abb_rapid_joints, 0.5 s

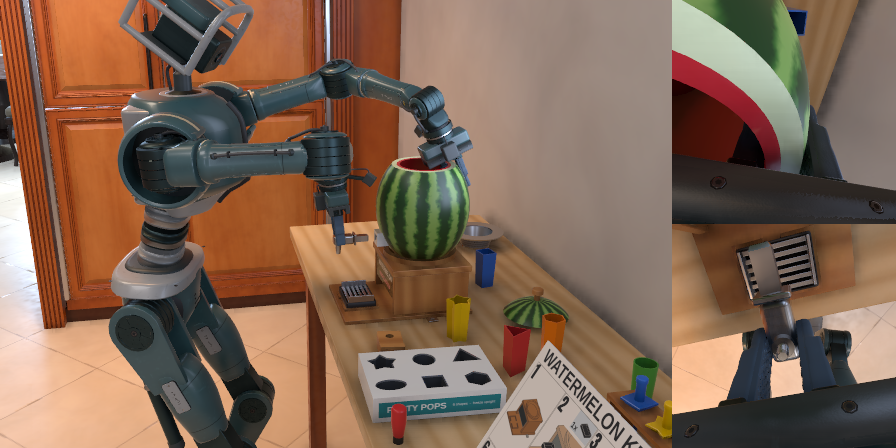R joints 96 10 -101 109 -94 78 -95, 359 38 172, 11 3 -99, 26 -97 0, 21. L joints 108 18 -108 70 -93 75 -22, 632 113 283, 40 11 -91, 88 23 41, 22. Torso joints 435. Base. Camera 477 -1533 750, -8 94 -33, 100 8 -1
T_ROB_R: MoveAbsJ [95.9,9.7,-101.1,108.8,-94.2,77.9,-95.4], vmax, fine, tool0;
T_ROB_R: g_MoveTo 21.2;
T_ROB_L: MoveAbsJ [107.7,17.6,-107.8,70.4,-92.5,74.6,-21.8], vmax, fine, tool0;
T_ROB_L: g_MoveTo 21.8;
Set_torso [434.7];
Set_base [0.0,0.0,0.0];

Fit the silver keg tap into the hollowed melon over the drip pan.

T_ROB_R: MoveAbsJ [95.5,8.7,-101.1,106.0,-94.1,77.7,-97.1], vmax, fine, tool0;
T_ROB_R: g_MoveTo 0.5;
T_ROB_L: MoveAbsJ [108.0,17.4,-107.2,69.1,-91.2,75.8,-23.0], vmax, fine, tool0;
T_ROB_L: g_MoveTo 0.0;
Set_base [0.0,-0.1,0.0];
